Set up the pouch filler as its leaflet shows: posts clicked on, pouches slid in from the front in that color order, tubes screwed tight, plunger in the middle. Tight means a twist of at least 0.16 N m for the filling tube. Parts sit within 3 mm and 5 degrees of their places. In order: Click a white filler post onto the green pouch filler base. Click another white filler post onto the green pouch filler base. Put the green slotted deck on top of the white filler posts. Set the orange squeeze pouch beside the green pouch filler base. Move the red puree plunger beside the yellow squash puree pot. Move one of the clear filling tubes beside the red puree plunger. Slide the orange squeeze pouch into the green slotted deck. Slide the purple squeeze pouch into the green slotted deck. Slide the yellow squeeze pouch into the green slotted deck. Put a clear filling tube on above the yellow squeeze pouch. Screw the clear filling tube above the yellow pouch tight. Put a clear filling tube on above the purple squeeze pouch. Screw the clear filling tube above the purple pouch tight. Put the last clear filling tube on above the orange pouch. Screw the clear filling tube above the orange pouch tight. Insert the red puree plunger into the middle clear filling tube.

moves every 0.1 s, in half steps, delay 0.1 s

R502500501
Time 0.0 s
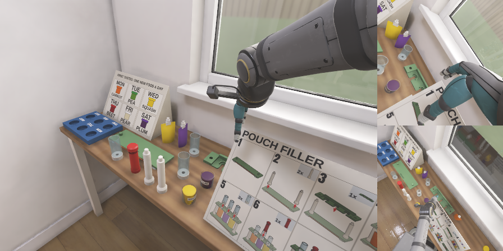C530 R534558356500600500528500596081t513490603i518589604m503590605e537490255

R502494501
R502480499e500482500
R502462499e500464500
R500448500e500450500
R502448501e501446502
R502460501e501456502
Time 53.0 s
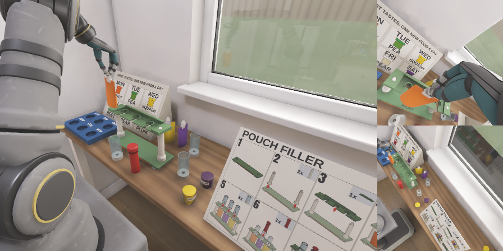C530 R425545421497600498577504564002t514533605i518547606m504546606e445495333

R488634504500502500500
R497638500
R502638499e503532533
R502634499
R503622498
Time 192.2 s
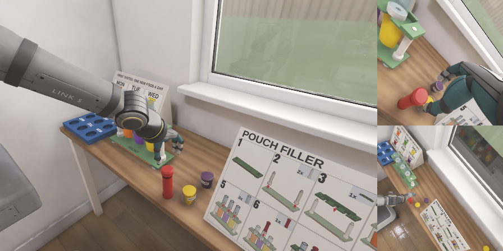C530 R487588358500600500562500579055t512506604i518573606m503573605e415499303

R498516501
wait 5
R498498501
hold
hold
hold
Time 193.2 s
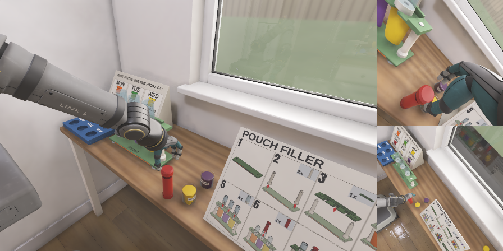C530 R486590358500600500561500580055t512506604i518573606m503573605e416500302

R500522503
R500540503
R500550500
R500544500498500501500
R500528500
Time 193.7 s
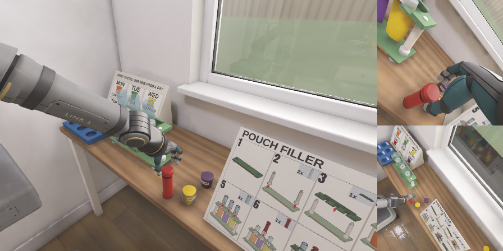C530 R486597358500600500561500579055t512506604i518573606m503573605e419503302

hold
R500504500500500500500
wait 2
Rt500503500i500499500m500497500
Rt500505500i500496500m500495500
Rt500505500m500495500
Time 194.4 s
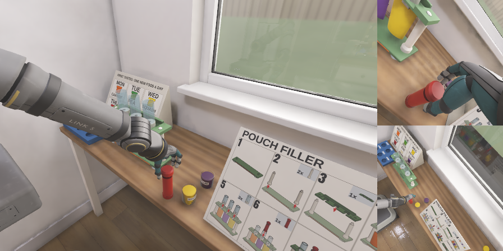C530 R486598358500600500560500580053t513507604i518573606m503572606e420504302

Rt500505500i500496500m500495500
Rt500504500i500496500m500495500
Rt500504500i500496500m500494500
Rt500504500i500495500m500494500
Rt500504500i500495500m500494500
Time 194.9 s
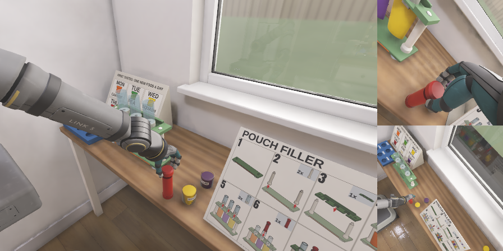C530 R486598358500600500561500580039t513513604i518566606m503563606e420504302

Rt500499500i500494500m500499500
Ri500494500
Rt500505499i500497499m500497499
Rt501512499i500496499m500496499
R500494500t501511499i500497499
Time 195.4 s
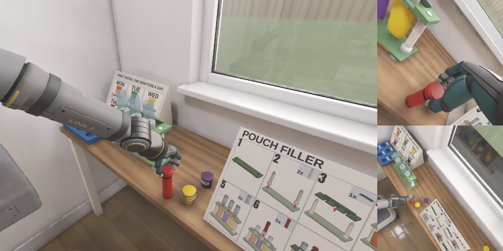C530 R486598358500600500561500580036t513513604i518561606m503561605e420504302

R500460500500498500500t501510499i500496499
R501420502500494500500i500494499m501496499e468472491
R500386500500490500500e457462490
R500370500500486500500
R500364500500484500500t500511498
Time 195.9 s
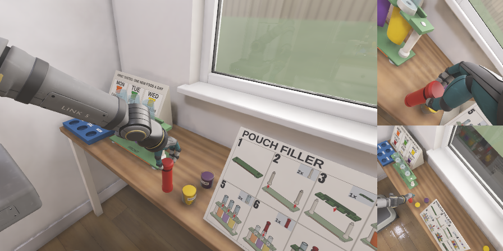C530 R486585358500600500558500582034t513514605i518562605m504561606e414498301

R500364503500482500500t500513498i499493499m500495499
R498362507500482500500t500514497i499492498m500494498
R494364512501480502500
R483370528500480503500
R474378545500480503500
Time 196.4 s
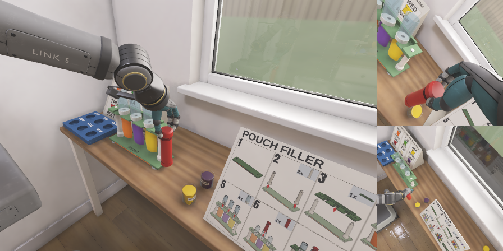C530 R485557359500600500547500588034t513515604i518561605m503560605e407492302

R460394567500480500500
R448410584500480500500
R440430597500480500500
R435442606500480500500
R433450610501482502500
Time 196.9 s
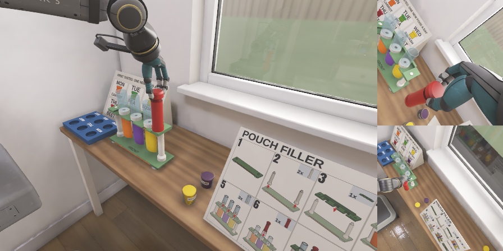C530 R476537374500600500534500594034t513515604i518561605m503560605e403488310

R431454612501482502500
R431456612500482500500
R431458612500482500500
R433456610500482500500
R433458610501482502500
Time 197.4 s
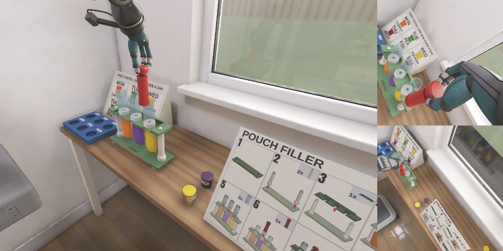C530 R462528397500600499521501598034t513515604i518561605m503560605e403488319

R431464612501482502500
R434478609502480499500
R448518584502482499500e525518536
R468554554502486499500
R485556524501490502500
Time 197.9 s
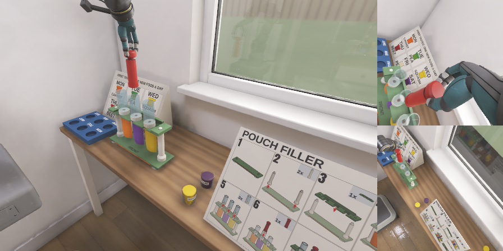C530 R449525418500600499508501600034t513515604i518561605m503560605e408491328

hold
R498512501500498500500
Rt501510499i500495500m500496499
hold
Ri500495499
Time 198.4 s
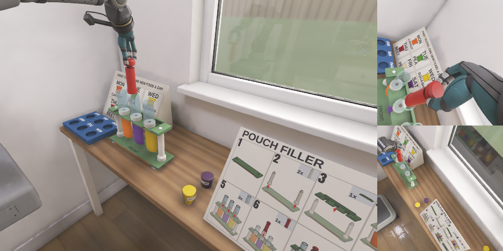C530 R448531420500600500505501600034t513515604i518562606m503560605e409492328

hold
R502500499
R503510500
R504520502500500503500
R504528502
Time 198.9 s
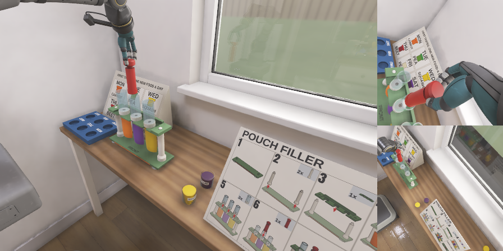C530 R448532420500600500505500600034t513515605i518562605m503560605e409492328

R503528500
R503520500
hold
Rt500512498i499494499
Rt501514497i499493499m501495499
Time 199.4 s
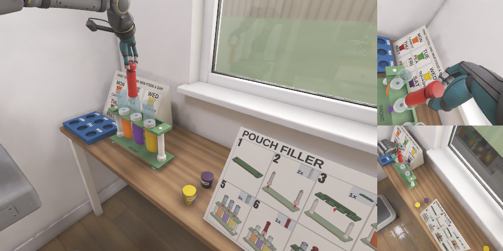C530 R448535421499600500505500600034t513515605i518561605m503560605e410492328

R498508501
hold
R498502501
R500492500
R500482500
R500474500
R500472500t500509499i500495499m500496499
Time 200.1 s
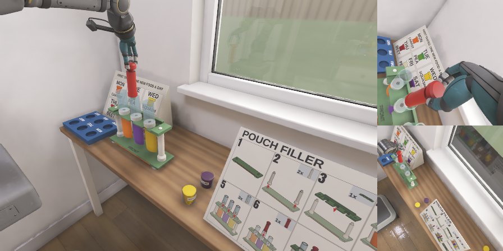C530 R448534421499600499505501600034t513515604i518561605m503561605e410492328

hold
hold
hold
hold
R500506500499500496500
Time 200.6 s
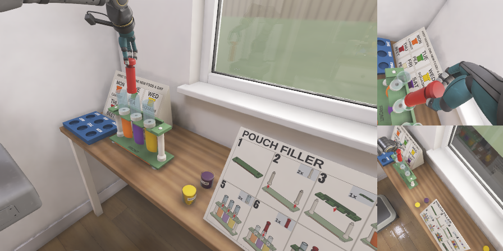C530 R448531421499600499505501600034t513515604i518561605m503561605e410492328

R499514498498500491500
R499520498498500491500
R499522498500500493500
R500522500
R500522500
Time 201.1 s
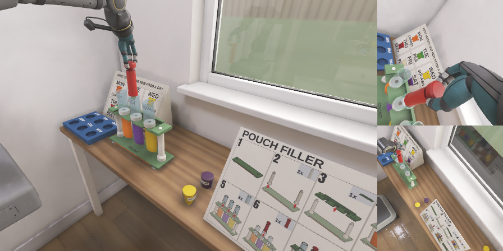C530 R448535421504600499505501600034t513515604i518561605m503561605e408491328

hold
hold
hold
hold
R500524500
R500548500
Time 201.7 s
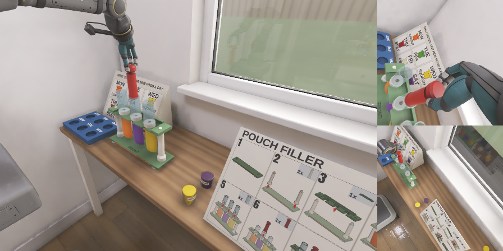C530 R448537421504600499505501600034t513515604i518561605m503561605e408491327

R500566500
R500568500
R500564500
R502558499
R502548499
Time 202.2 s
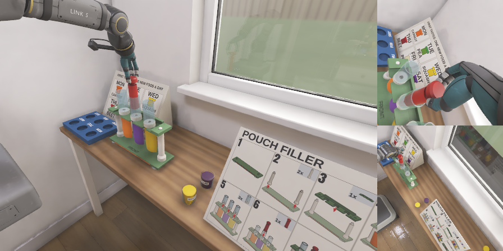C530 R448549421504600499505501600034t513515604i518561605m503561605e410492327

R500536500
R500522500
hold
hold
hold
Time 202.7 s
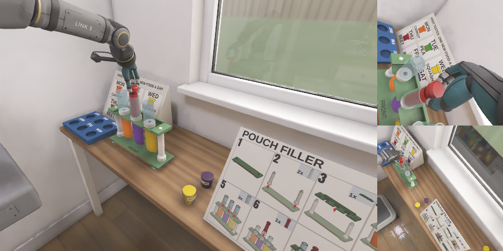C530 R448556420504600499505501600035t513514604i518562605m503561605e411493327

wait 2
Rt500505499i500498499m500498499
Rt499500500i500499500m500499500
Rt500499500i500501500m500501500
Rt500498500i500502500m500502500
Rt500498500i500503500m500503500
Rt500497500i500503500m500503500
Rt500493500i500508500m500510500
Ri500508500
hold
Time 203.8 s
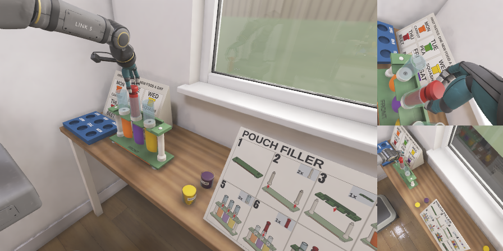C530 R448556420504600499505501600051t513507604i518570605m503570606e411493327

hold
Rm501501500
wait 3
R495464494
R487430480
R466416451e442460456
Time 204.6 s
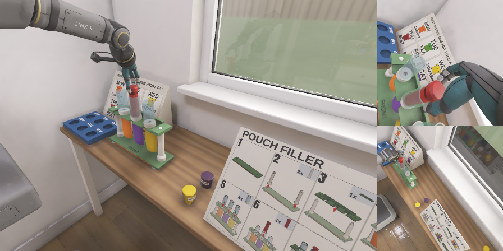C530 R448553420504600499505501600055t513505604i518573605m504573605e409492326

R444426425
R438448417
R440466423
R447478432
R459486448
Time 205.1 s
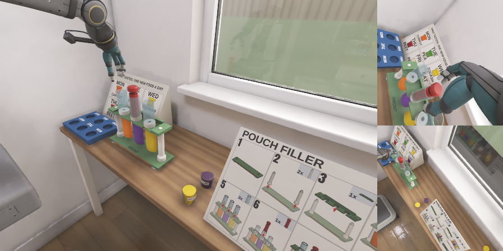C530 R437539406505600500505500600055t513505604i518573605m504573605e391483315

R476492468
hold
hold
hold
hold
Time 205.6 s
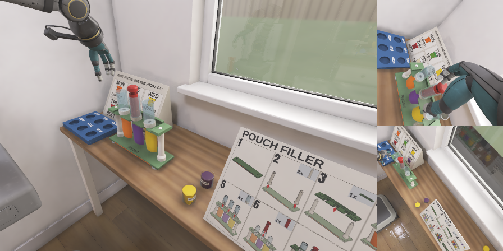C530 R433538401504600499505501600055t513505604i518573605m504573605e388482311

hold
hold
hold
hold
hold
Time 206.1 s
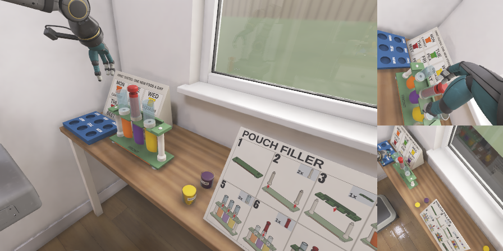C530 R433538401504600499505501600055t513505604i518573605m504573605e388482311

hold
hold
hold
hold
hold
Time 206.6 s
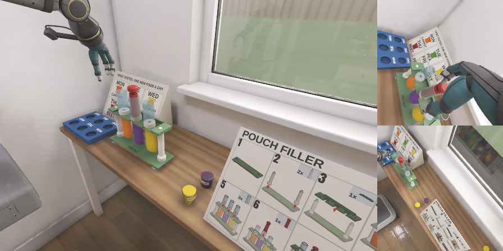C530 R433538401504600499505501600055t513505604i518573605m504573605e388482311

done
